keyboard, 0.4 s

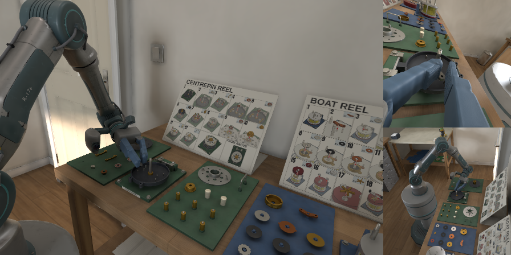R -142 369 613, 60 29 -75, -77 -5 -64, 11. Base. Camera 431, 3 37 93, 100 -7 0

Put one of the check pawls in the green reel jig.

> d11 f3 s3 x1
